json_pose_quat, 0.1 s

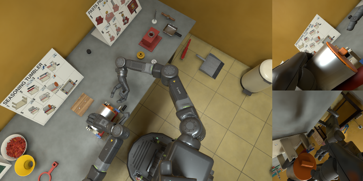R 457 -235 147, 13 99 0, -88 12 -46, 35, tips 15 22 124, 23 71 125, 6 71 125, -10 40 66, -21 40 59. L 476 -68 138, 33 16 -93, -94 13 -31, 96, tips 15 15 122, 21 -108 123, 3 -104 125, -13 -104 122, -28 -106 101. Base. Camera 214 -53 1225, 14 -25 -96, -89 -46 -1
{"right": {"position": [0.457, -0.235, 0.147], "rotation": [0.627, -0.578, 0.407, 0.328], "gripper": 0.035, "thumb": [0.015, 0.022, 0.124], "index": [0.023, 0.071, 0.125], "middle": [0.006, 0.071, 0.125], "ring": [-0.010, 0.040, 0.066], "little": [-0.021, 0.040, 0.059]}, "left": {"position": [0.476, -0.068, 0.138], "rotation": [0.180, -0.658, 0.730, -0.051], "gripper": 0.096, "thumb": [0.015, 0.015, 0.122], "index": [0.021, -0.108, 0.123], "middle": [0.003, -0.104, 0.125], "ring": [-0.013, -0.104, 0.122], "little": [-0.028, -0.106, 0.101]}, "base": [0.000, 0.000, 0.000]}

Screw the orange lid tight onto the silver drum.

{"right": {"position": [0.457, -0.234, 0.147], "middle": [0.006, 0.072, 0.125], "ring": [-0.010, 0.040, 0.065], "little": [-0.021, 0.040, 0.060]}, "left": {"position": [0.476, -0.068, 0.137], "rotation": [0.179, -0.658, 0.730, -0.050], "thumb": [0.015, 0.016, 0.122], "index": [0.021, -0.109, 0.122], "middle": [0.003, -0.106, 0.125], "ring": [-0.013, -0.107, 0.121], "little": [-0.028, -0.108, 0.100]}}
